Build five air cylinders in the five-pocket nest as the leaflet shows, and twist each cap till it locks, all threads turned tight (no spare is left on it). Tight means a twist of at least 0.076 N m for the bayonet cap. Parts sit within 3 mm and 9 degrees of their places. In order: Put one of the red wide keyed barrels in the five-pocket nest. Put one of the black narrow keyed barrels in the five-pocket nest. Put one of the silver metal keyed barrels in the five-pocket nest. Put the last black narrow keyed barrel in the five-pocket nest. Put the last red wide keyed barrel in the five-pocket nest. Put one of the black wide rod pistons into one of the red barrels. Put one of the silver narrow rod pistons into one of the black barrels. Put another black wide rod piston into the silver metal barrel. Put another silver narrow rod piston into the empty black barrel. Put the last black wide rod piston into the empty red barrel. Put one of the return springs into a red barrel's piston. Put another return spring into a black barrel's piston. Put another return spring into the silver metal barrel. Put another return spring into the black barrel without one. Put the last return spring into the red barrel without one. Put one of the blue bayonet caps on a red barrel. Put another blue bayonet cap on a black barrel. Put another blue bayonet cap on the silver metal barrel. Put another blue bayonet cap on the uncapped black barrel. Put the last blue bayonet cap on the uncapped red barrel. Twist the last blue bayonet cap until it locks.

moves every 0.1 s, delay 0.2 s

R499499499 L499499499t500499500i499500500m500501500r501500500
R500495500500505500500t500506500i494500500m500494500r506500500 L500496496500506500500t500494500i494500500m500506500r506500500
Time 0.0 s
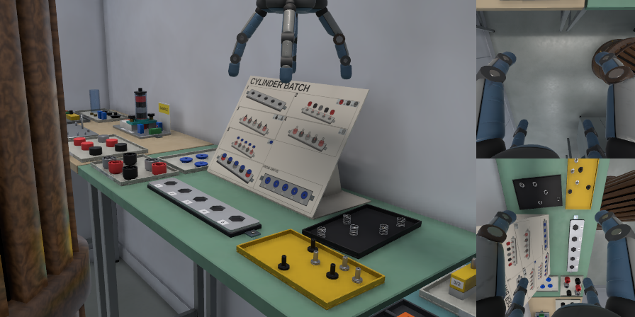C515 R524514474500600500401500515195t500390679i609500679m500609679r391500679e571457381 L318532558500600500599500484195t500610679i610500679m500390679r390500679e383469477

R502489500500512500500t500512500i489500500m500489500r511500500 L503490491500516500500t500488500i488500500m500512500r512500500
R506483501500521500500t500511500i489500500m500489500r511500500 L507488482500527500500t500489500i488500500m500512500r512500500
R509478503500528500500t500508500i489500500m500489500r511500500 L512489473500537500500t500492500i489500500m500511500r511500500
R510476504500531499500t500505500i489500500m500489500r511500500e494507510 L515493467500541499500t500495500i489500500m500511500r511500500
R510476504500532499500t500505500i489500500m500489500r511500500e504494512 L517496465499542499500t500495500i489500500m500511500r511500500
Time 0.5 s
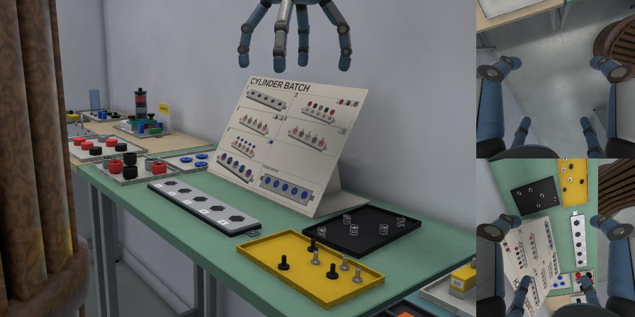C515 R526509475500600500408500539176t500402679i598500679m500598679r402500679e569460381 L320528552499600500589501455175t500597679i597500679m500403679r403500679e384473472

R509480504500528500500t500506500i489500500m500489500r511500500e510487511 L517498465499543499500t500494500i489500500m500511500r511500500
R507484503500522500500t500507500i489500500m500489500r511500500e512484509 L516500464499543499500t500493500i489500500m500511500r511500500
R504490502500514500500t500508500i489500500m500489500r511500500e510487507 L515500467499539499500t500492500i489500500m500511500r511500500e492519467
R500495500t500508500i489500500m500489500r511500500 L513500472499533499500t500491500i489500500m500512500r511500500e507509479
Rt500509500i489500500m500489500r511500500 L511500474499530499500t500491500i488500500m500512500r512500500e521501488
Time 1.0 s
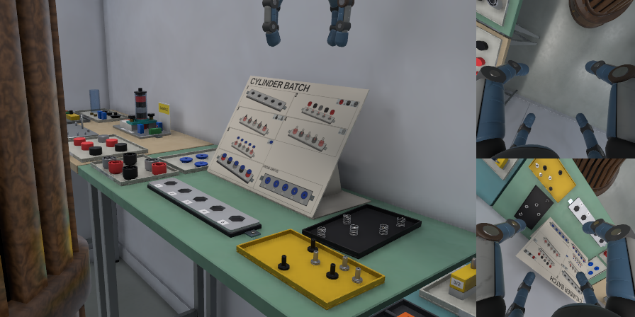C515 R532498477500600500440500580149t500412679i581500679m500581679r419500679e571457385 L330526533499600501527501404148t500588679i580500679m500420679r420500679e381488450

Rt500509500i489500500m500489500r511500500 L512499474498531499500t500491500i488500500m500512500r512500500e528497490
Rt500509500i488500500m500488500r512500500 L513499473498532500500t500491500i488500500m500512500r512500500e530496489
Rt500509500i488500500m500488500r512500500 L514499471499534500500t500491500i488500500m500512500r512500500e530497487
Rt500510500i488500500m500488500r512500500 L514499469499538500500t500489500i488500500m500512500r512500500e528497484
Rt500511500i487500500m500487500r513500500 L514499469498539500500t500488500i488500500m500512500r512500500e525497483
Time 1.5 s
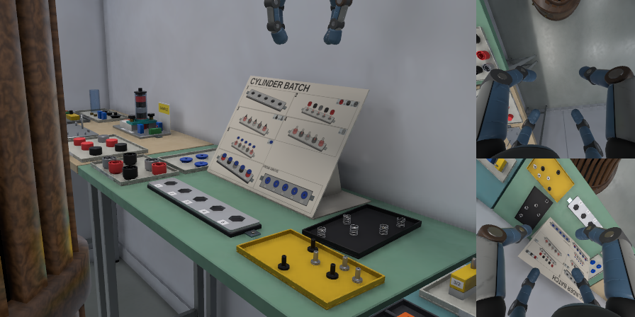C515 R532498477500600500441500581118t500426679i564500679m500564679r436500679e572455385 L338526519500600501466501406116t500573679i562500679m500438679r438500679e391491439

Rt500512500i487500500m500487500r513500500 L512500474498533500500t500488500i487500500m500513500r513500500e520496487
Rt500512500i487500500m500487500r513500500 L508500481498523500500t500487500i487500500m500513500r513500500e514497491
Rt500513500i487500500m500487500r513500500 L503500490498511500500t500487500i487500500m500513500r513500500e507498498
Rt500513499i487500499m500487499r513500499 Lt500487500i488500500m500512500r512500500
Rt500513499i486500499m500486499r514500499 Lt500487500i494500500m500506500r506500500
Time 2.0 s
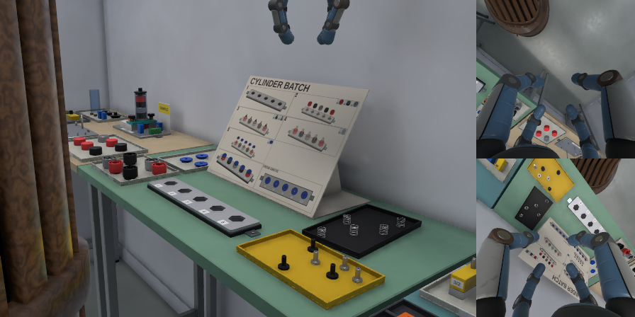C515 R532498477500600500441500581080t500445679i545500679m500545679r455500679e572455385 L344525506500600501420500440078t500554679i544500679m500457679r456500679e403491428

R499499499t500513500i487500500m500487500r513500500 Lt500487499i495500499m500505499r505500499
Rt500512500i488500500m500488500r512500500 Lt500495498i491500497m500509497r509500497
Rt500512500i488500500m500488500r512500500 Lt500499500i499500500m500501500r501500500
R498498498t500512500i494500500m500494500r506500500 L498500498t500497500i500500501m500499500r500500501
R498498498t500512500i495500499m500495499r505500499 L498500498t500490497i489500495m500511495r511500495
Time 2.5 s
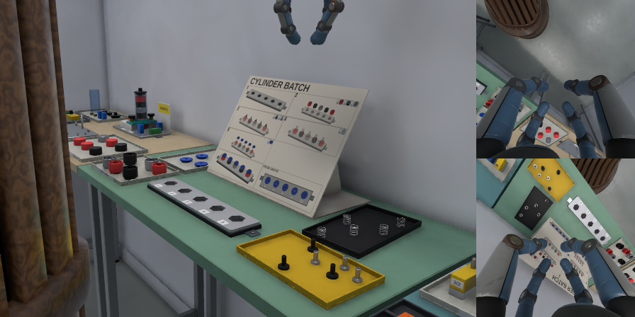C515 R532498477500600500441500581041t500465679i525500679m500526679r474500679e572455385 L344525506500600500419500441048t500537678i531500678m500469678r469500678e403491429

R498498498t500504500i497500499m500497499r503500499 Lt500499500i501500500m500499500r499500500
Rt500507495i485500492m500485492r515500492 Lt500499500i498500499m500502500r502500499
Rt500503500i499500500m500499500r501500500 Lt500502502i507500503m500493503r493500503
Rt500505499i495500498m500495498r505500498
Rt500512494i486500491m500485491r514500491 B500501499
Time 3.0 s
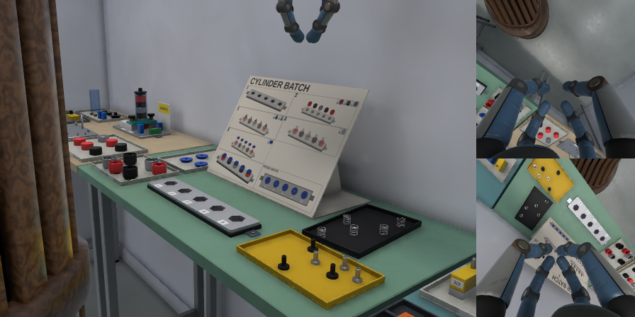C515 R532497477500600500441500581014t500479676i513500676m500513676r487500676e572455385 L344525506500600500419500441043t500533678i529500677m500471677r471500677e403491428

Rt500500501i504500502m500504502r496500502 B501504492
Rt500500501i499501500m500499500r501501500 B502510482
Rt500494503i508501504m500508504r492501504 B504517470
Rt500498502 B505523460
B506527451
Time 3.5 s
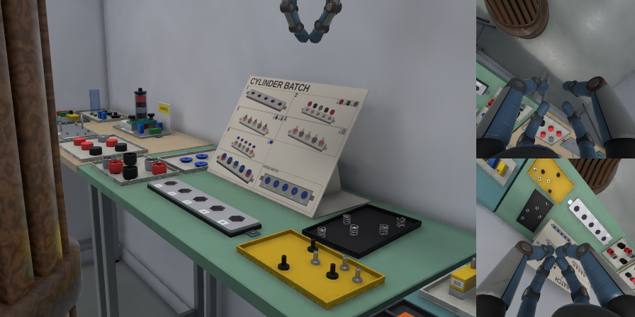C515 R533498473500600500444500583011t500483677i513500676m500513676r487500676e571455382 L347525510500600500417500444047t500533679i533500679m500467679r467500679e403491430

B508532442
Rt500501500 B509536435
B510538430
B511540426
B511542424
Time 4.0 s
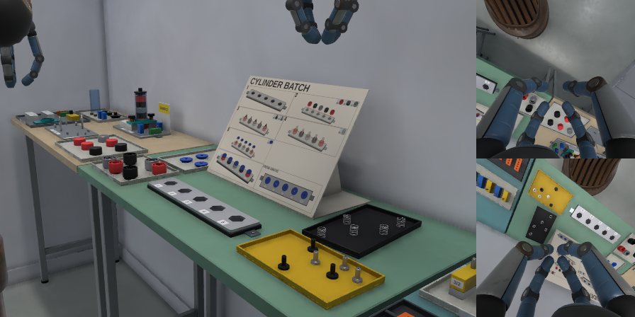C515 R536497454500600500463500593018t500481679i518500678m500519679r482500678e555455358 L362525530500600500407500463047t500533679i533500679m500467679r467500679e400491439

B511542424
B511540425
B510539429
B509536434
B508532440
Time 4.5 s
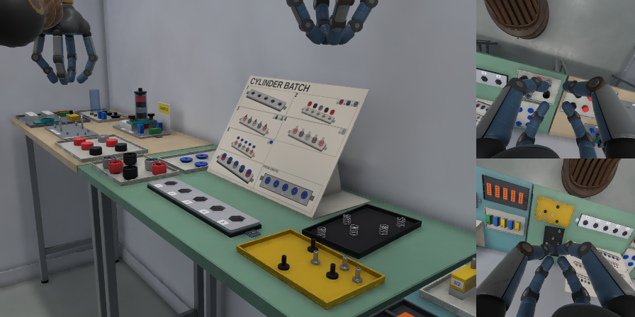C515 R534497428500600500492500600018t500481679i518500678m500519679r482500678e525455330 L389525551500600500400500491047t500533679i533500679m500467679r467500679e399491453

B507528449
B506523458
B504517468
B502511479
B501505491
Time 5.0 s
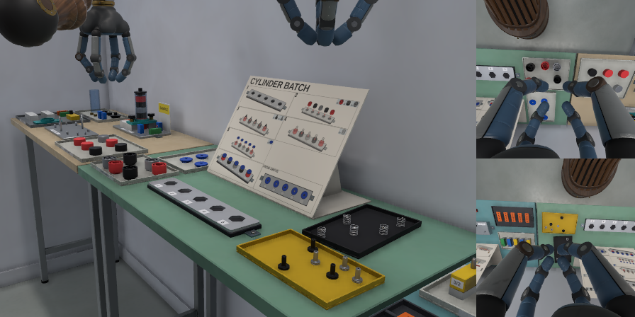C515 R529497411500600500512500599018t500481679i518500678m500519679r482500678e498455316 L411525560500600500401500512047t500533679i533500679m500467679r467500679e402491462

hold
hold
hold
hold
hold
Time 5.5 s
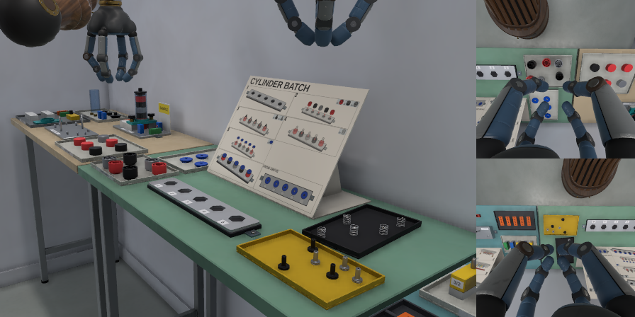C515 R528498408500600500514500599018t500481679i518500678m500519679r482500678e493455314 L415525560500600500401500514047t500533679i533500679m500467679r467500679e402491464

hold
hold
hold
hold
R498500500 L498501500
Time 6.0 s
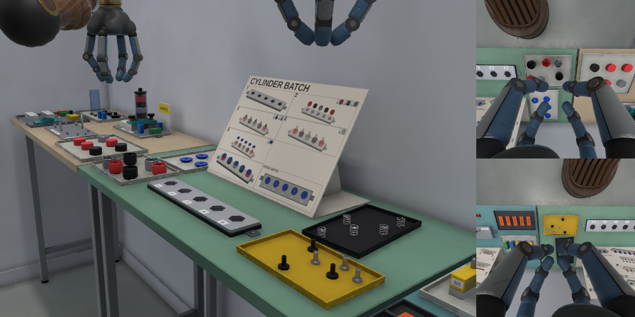C515 R528497408500600500514500599018t500481679i518500678m500519679r482500678e493455314 L414525561500600500401500514047t500533679i533500679m500467679r467500679e402491464

R498504500e502505501 L498505500e501505501
R498511501e502512501 L498512500e501512501
R498518501e501518502 L499518500e501518501
R499523500e500521501 L499523501e500520500
R499524500e499522501 L499525500e500521500
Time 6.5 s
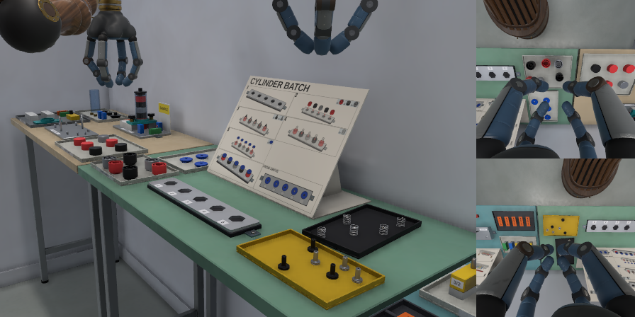C515 R528501408500600500514500599018t500481679i518500678m500519679r482500678e493458314 L414529561500600500401500514047t500533679i533500679m500467679r467500679e402493464

R498522500e500521501 L498523500e500521500
R498519500e501520501 L498521500e500520500
R498518500e501520501 L498519500e501519500
R498518501e502520501 L499519500e501519501
R499518500e502519501 L499519500e501520501
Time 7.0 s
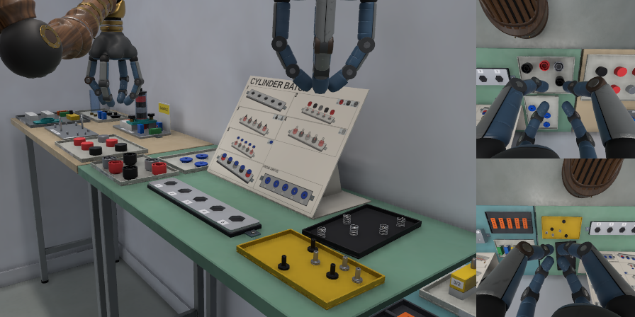C515 R528514408500600500514500599018t500481679i518500678m500519679r482500678e492470314 L414542561500600500401500514047t500533679i533500679m500467679r467500679e402505464

R499518500e502519501 L499519500e501520501
R498519500e501520501 L498519500e501520501
R498519500e501520501 L498519500e501520501
R498517500e502519502 L498518500e502519501
R498512501e504517502 L499513500e504518502
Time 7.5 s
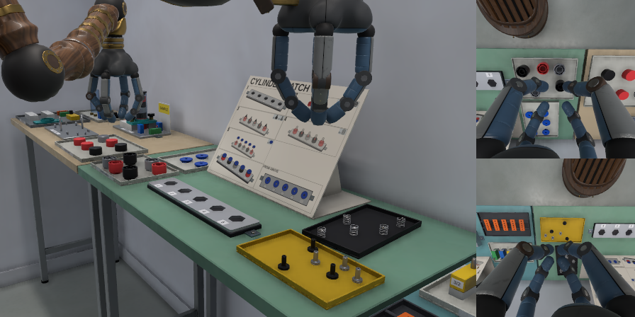C515 R528525408500600500514500599018t500481679i518500678m500519679r482500678e492481314 L414553561500600500401500514047t500533679i533500679m500467679r467500679e402516464

R499505501e504509502 L499506500
R499500500
hold
hold
hold
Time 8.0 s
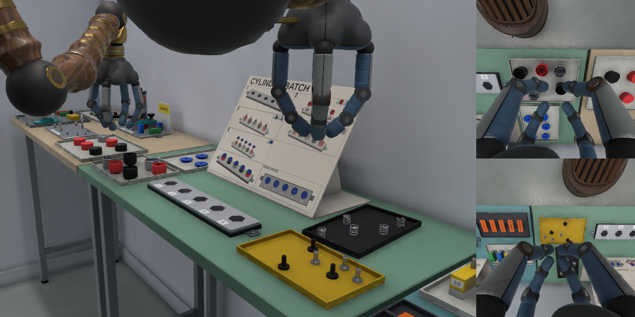C515 R528530408500600500514500599018t500481679i518500678m500519679r482500678e493488314 L414558561500600500401500514047t500533679i533500679m500467679r467500679e402523464

hold
hold
R498500500
R497500500
R496501499500501500500
R495502499500501501500
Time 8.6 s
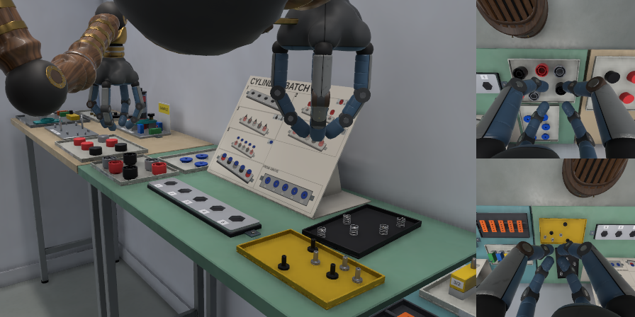C515 R528530408500600500514500599018t500481679i518500678m500519679r482500678e493488314 L414558561500600500401500514047t500533679i533500679m500467679r467500679e402523464

R495503499500501501500
R495503499501501501500
R493504499501501501500
R492504498500502501500
R492505498500502501500
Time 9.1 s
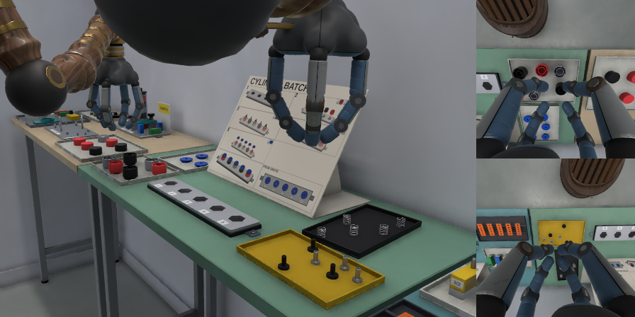C515 R526532408498600501516499599018t500481679i518500678m500519679r482500678e491489314 L414558561500600500401500514047t500533679i533500679m500467679r467500679e402523464

R491506499501502502500
R490506499501502502500
R490506498501503502500
R489507498501503502500e489510501
R488507499501503502500
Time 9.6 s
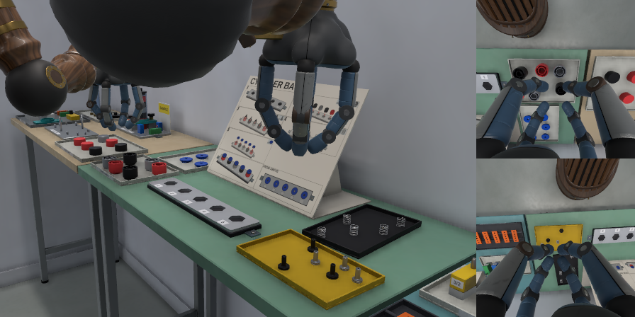C515 R521535407495600502520499598018t500481679i518500678m500519679r482500678e487492312 L414558561500600500401500514047t500533679i533500679m500467679r467500679e402523464

R487507500501503503500
R487508500501503503500
R486508500501503503500
R485507500502503503500e485511501
R484507501502504503500e483513502
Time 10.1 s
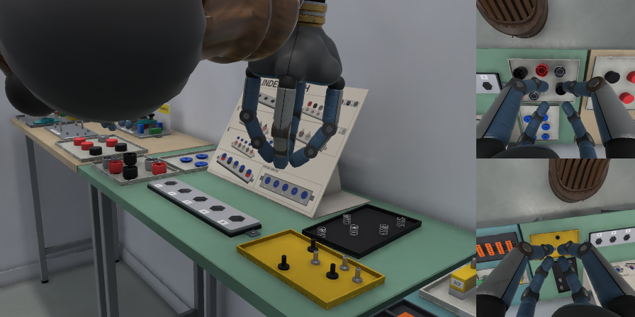C515 R515540406490599505526498596018t500481679i518500678m500519679r482500678e480497312 L414558561500600500401500514047t500533679i533500679m500467679r467500679e402523464

R484508502502504503500e484512503
R484508503502504503500e485511503
R483507504502504503500e484511504
R483507505502504503500e484512504
R483506506503505504500e483512505
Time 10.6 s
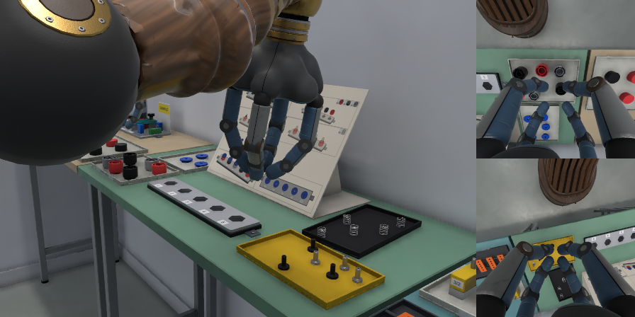C515 R507545407485598510534495594018t500481679i518500678m500519679r482500678e470504312 L414558561500600500401500514047t500533679i533500679m500467679r467500679e402523464

R482505507503505504500e482513506
R482505508503505503500e482513507
R482505509503505503500e482513508
R482503510503504504500e482512510
R483502511504504504500e482512511
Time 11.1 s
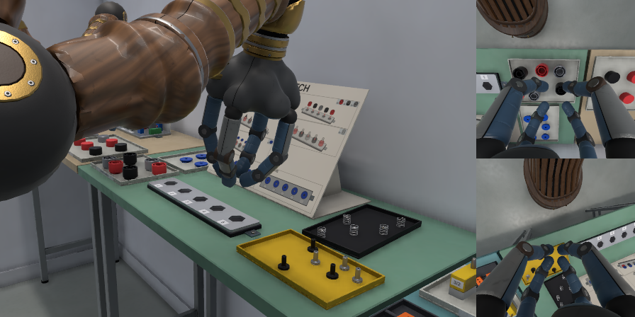C515 R497548411480596517543493590018t500481679i518500678m500519679r482500678e460510314 L414558561500600500401500514047t500533679i533500679m500467679r467500679e402523464

R484502511504505503500e481512511
R486501511504505503500e482512511
R488500511504505503500e483511512
R489500510504504503500e483511512
R491500508504504503500e483510512
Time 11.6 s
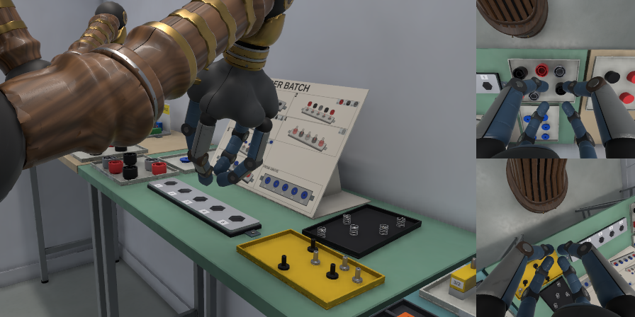C515 R489550418476593527551489585018t500481679i518500678m500519679r482500678e448517319 L414558561500600500401500514047t500533679i533500679m500467679r467500679e402523464

R493500506504504503500e483509511
R494500505504503503500e484508511
R496500504504503502500e485507511
R497500504504503502500e485507512
R498499504504503502500e486507513
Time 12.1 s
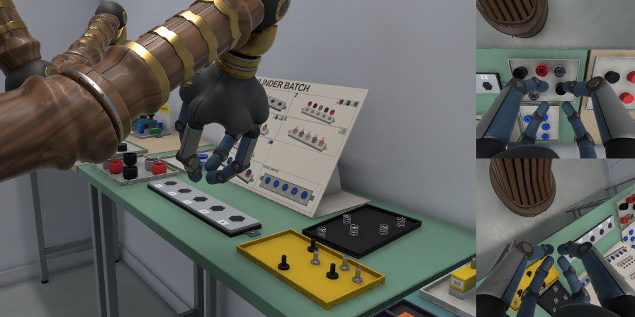C515 R486550422473589536558486580018t500481679i518500678m500519679r482500678e438522325 L414558561500600500401500514047t500533679i533500679m500467679r467500679e402523464

R498499505504503502500e486507513
R499498505504503501500e487507514
R500498505504503501500e487507514
R502497506505503501500e488507515
R502496506505503501500e489507516
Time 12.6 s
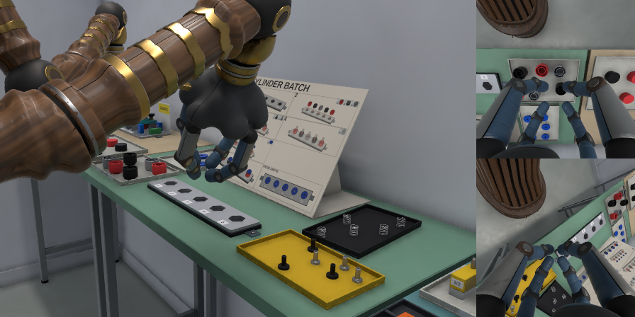C515 R485550425473585544563481575018t500481679i518500678m500519679r482500678e430525331 L414558561500600500401500514047t500533679i533500679m500467679r467500679e402523464

R503496506505503500500e489507517
R505496506505503500500e490506517
R506495506505504500500e492506518
R507494506505504500500e493506518
R508493506505503499500e494505519
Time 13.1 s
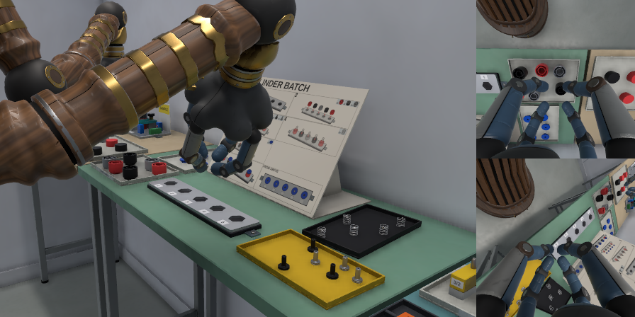C515 R488547428475580555568475569018t500481679i518500678m500519679r482500678e423529339 L414558561500600500401500514047t500533679i533500679m500467679r467500679e402523464

R508493506505503499500e495505519
R507493506505504500500e496505518
R506494507505504501500e496505517
R504495508505504502500e497503517
R503496510504504503500e498503517
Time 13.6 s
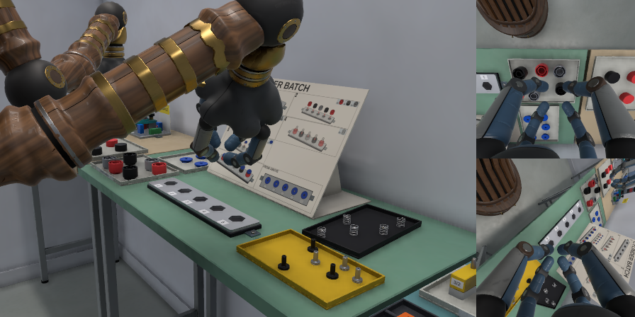C515 R493544432479574564573468561018t500481679i518500678m500519679r482500678e420531349 L414558561500600500401500514047t500533679i533500679m500467679r467500679e402523464

R501497511504503503500e499503516
R500497512504503504500e499503516
R500497512503504504500e500503516
R501496512503504504500e501502515
R502495512504503504500e502502515
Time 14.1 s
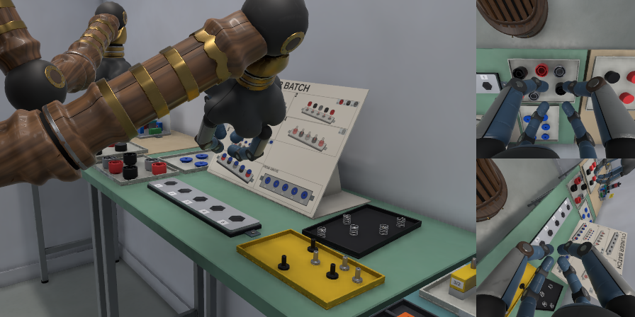C515 R495542439479567571579469553018t500481679i518500678m500519679r482500678e418533357 L414558561500600500401500514047t500533679i533500679m500467679r467500679e402523464

R503495511504503504500e503501515
R504495510503503504500e504501514
R505494510503503504500e506501514
R506494510503503504500e506502513
R507493510503503503500e506501512
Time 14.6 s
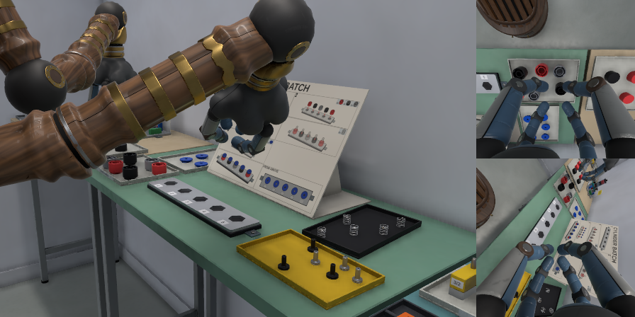C515 R497539445478561576584472546018t500481679i518500678m500519679r482500678e418534365 L414558561500600500401500514047t500533679i533500679m500467679r467500679e402523464

R507492509503503503500e507501512
R508493508503503503500e508501511
R509493507503503503500e509501510
R509492506502503503500e509500509
R510492505502503502500e509500508
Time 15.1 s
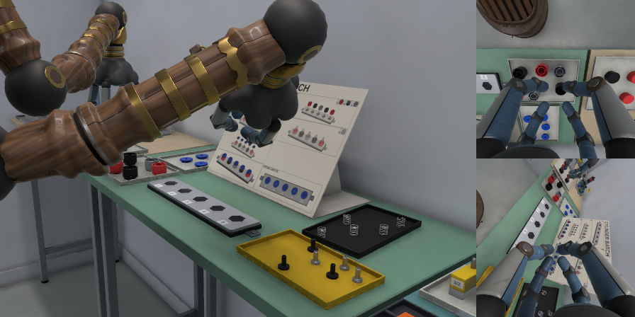C515 R502536451479555581589476540018t500481679i518500678m500519679r482500678e422535371 L414558561500600500401500514047t500533679i533500679m500467679r467500679e402523464

R510492505502503502500e510500508
R510493504502503502500e511500507
R511493503502502502500e512500505
R511493502501502502500e513499504
R511493500501503503500e512499504
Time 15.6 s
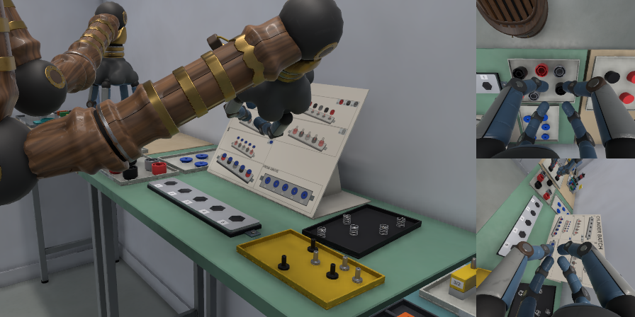C515 R508532454480551584592479534018t500481679i518500678m500519679r482500678e426535376 L414558561500600500401500514047t500533679i533500679m500467679r467500679e402523464

R511494499501503503500
R512494499501503502500
R511494499500502502500
R511495497500502502500
R512496496500503502500
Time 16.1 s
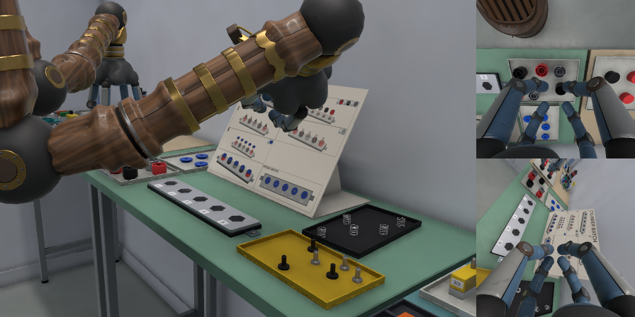C515 R515528454482549585594483530018t500481679i518500678m500519679r482500678e433535377 L414558561500600500401500514047t500533679i533500679m500467679r467500679e402523464

R511497495500503502500
R510497494500502502500e511499495
R510497493499502502500
R513498491498503503500
R513499489498503504500
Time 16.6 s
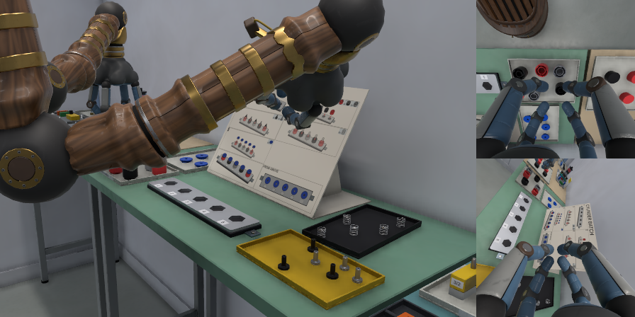C515 R521527452483548586596487526018t500481679i518500678m500519679r482500678e438534377 L414558561500600500401500514047t500533679i533500679m500467679r467500679e402523464

R510500490499503503500e511498490
R508500491499503502500e508498489
R509501488498503503500e509498488
R509502488498503503500e510498489
R507503489498502503500e508498490
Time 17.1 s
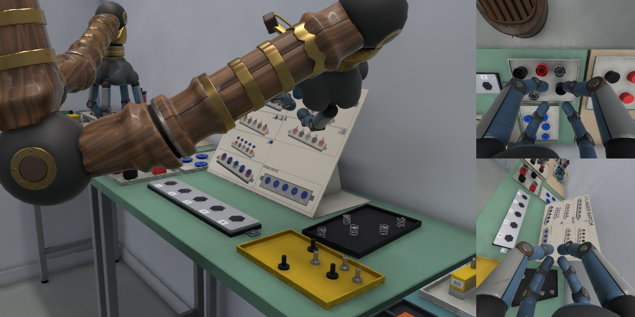C515 R528527447485550585598494521018t500481679i518500678m500519679r482500678e443533373 L414558561500600500401500514047t500533679i533500679m500467679r467500679e402523464

R506504488498502503500e507498489
R506504487498503503500e506498488
R505504487498503503500e506498488
R504504487497502503500e507497487
R505503487496501501500e510496483
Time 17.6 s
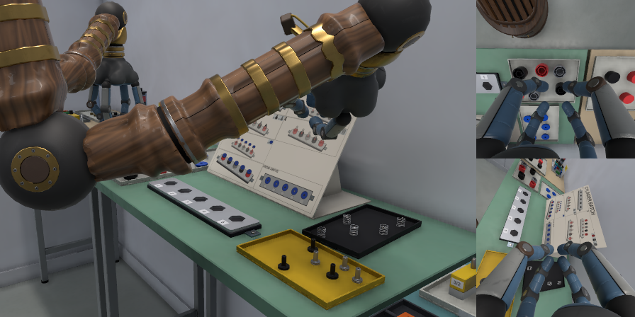C515 R533530440486552584599501516018t500481679i518500678m500519679r482500678e447532367 L414558561500600500401500514047t500533679i533500679m500467679r467500679e402523464

R505501489494498497500e515494477
R504497492493494493500e520491473
R503494497492492491500e522489474
R502493500492491490500e522488476
R500493501493491490500e522488477
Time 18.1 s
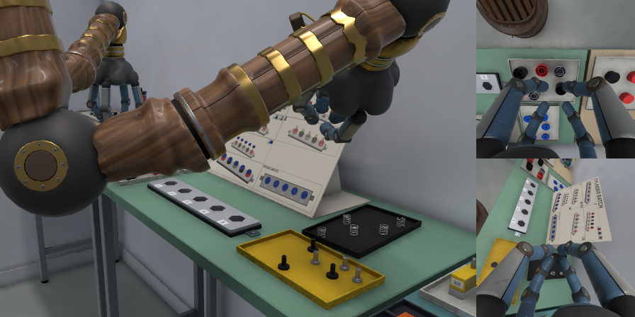C515 R536531434485561578598498521018t500481679i518500678m500519679r482500678e453530357 L414558561500600500401500514047t500533679i533500679m500467679r467500679e402523464

R499494501494491490500e521488478
R499494501494490490500e520487479
R498495500494490491500e520485480
R497497500493491491500e519485481
R497497499494491491500e519485482
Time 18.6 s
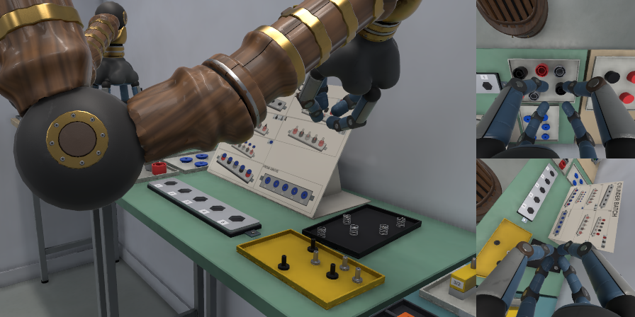C515 R537528434485574566590483539018t500481679i518500678m500519679r482500678e464523344 L414558561500600500401500514047t500533679i533500679m500467679r467500679e402523464

R497498499494491492500e519485483
R496499498494491493500e518484484
R496499498494491493500e517483484
R496499497494491493500e517483485
R495500496494491494500e516484486
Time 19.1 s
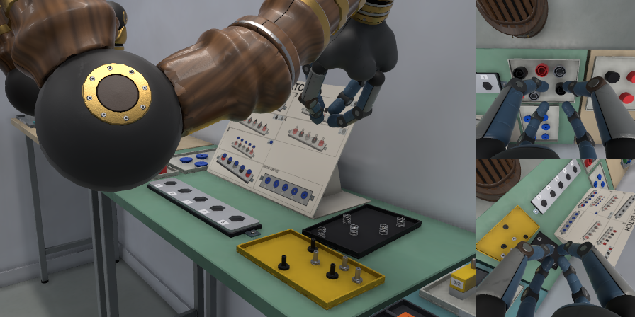C515 R536528433487584553579476557018t500481679i518500678m500519679r482500678e474515334 L414558561500600500401500514047t500533679i533500679m500467679r467500679e402523464

R495501496494491494500e516483487
R496501495494492494500e515483487
R496502495494492495500e514483488
R495502494495492495500e514483488
R495502493495492495500e513483489
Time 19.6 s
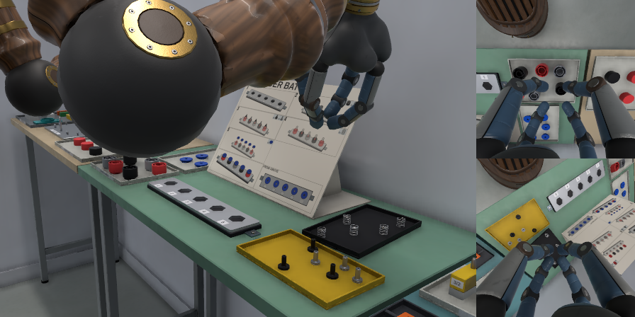C515 R534530430490591541565475572018t500481679i518500678m500519679r482500678e482506326 L414558561500600500401500514047t500533679i533500679m500467679r467500679e402523464

R495502493494492496500e513483490
R495502493495493496500e513483492
R495503493495493496500e511484491
R496502492495493497500e511484493
R496502492495493497500e511484493
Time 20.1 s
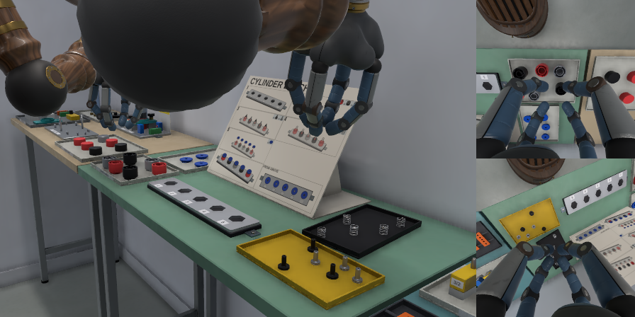C515 R532532426492595530551478583018t500481679i518500678m500519679r482500678e488497319 L414558561500600500401500514047t500533679i533500679m500467679r467500679e402523464

R495503492495494497500e510485493
R495502492495494498500e509485494
R496502492495494498500e509485495
R496502492496494498500e509486495
R496502492496495498500e508487495
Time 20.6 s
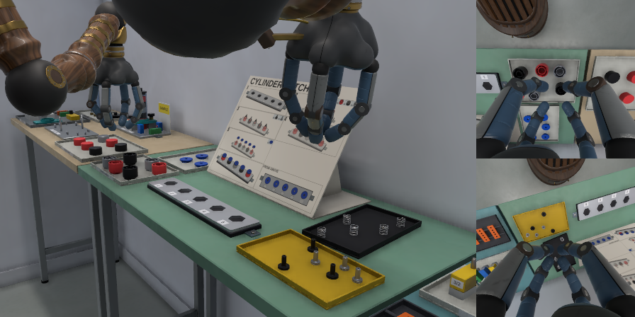C515 R531534421494598520539484591018t500481679i518500678m500519679r482500678e493488315 L414558561500600500401500514047t500533679i533500679m500467679r467500679e402523464

R496502492496495498500e507487496
R496502492496495498500e507487496
R496502493496496498500e507488496
R497501493497496499500e506489497
R497501493497496499500e506489497
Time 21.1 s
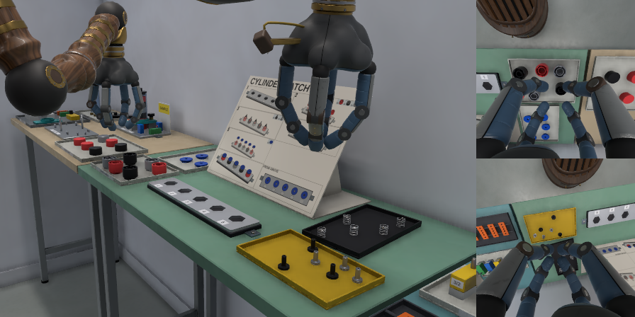C515 R530536416497599512529490595018t500481679i518500678m500519679r482500678e496481311 L414558561500600500401500514047t500533679i533500679m500467679r467500679e402523464

R497501492497496499500e506490498
R497501493497496499500e505491498
R498500494497497499500e505492499
R497500495497498499500e505492499
R497501495498498499500e504493499
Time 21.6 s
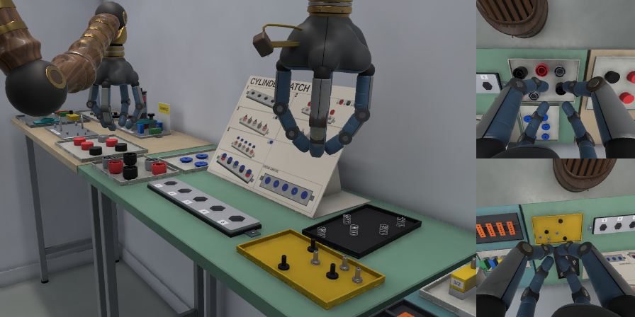C515 R529537412498600506522495597018t500481679i518500678m500519679r482500678e499475309 L414558561500600500401500514047t500533679i533500679m500467679r467500679e402523464

R498500495498497499500e503494499
R498500496e503495500
R497500496499498500500e503494500
R497500497498498500500
R498499498
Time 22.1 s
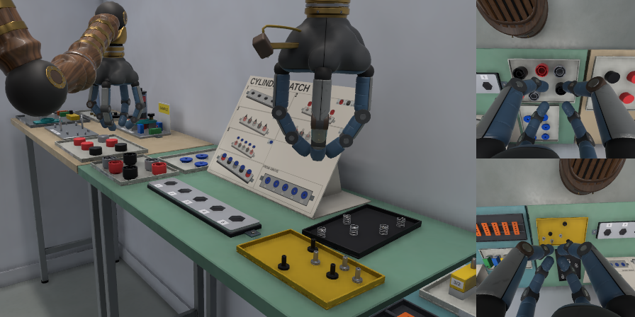C515 R528538409499600502518498598018t500481679i518500678m500519679r482500678e500471307 L414558561500600500401500514047t500533679i533500679m500467679r467500679e402523464

R498499498
R498499498499499499500
hold
R498500500500500500500
hold
